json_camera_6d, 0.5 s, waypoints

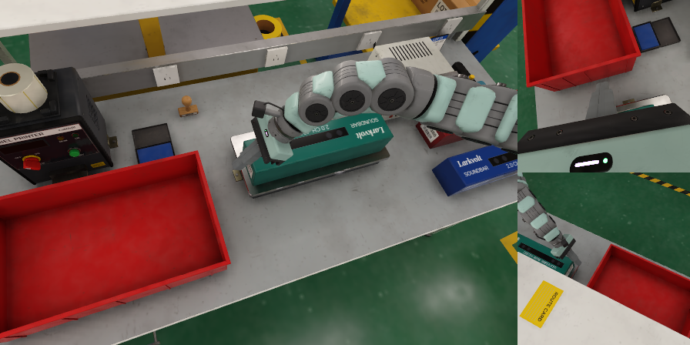R -48 -20 757, -63 47 61, -27 -88 39, 0. Base. Camera 867, 11 -43 -90
{"arm": {"position": [-0.048, -0.020, 0.757], "rotation": [-0.724, -0.080, -0.685, -0.274, -0.878, 0.392], "gripper": 0.000}, "base": [0.000, 0.000, 0.000]}

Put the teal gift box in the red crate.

{"arm": {"position": [0.023, -0.057, 0.772], "rotation": [-0.728, -0.082, -0.681, -0.270, -0.879, 0.394], "gripper": 0.053}, "base": [0.000, 0.000, 0.000]}
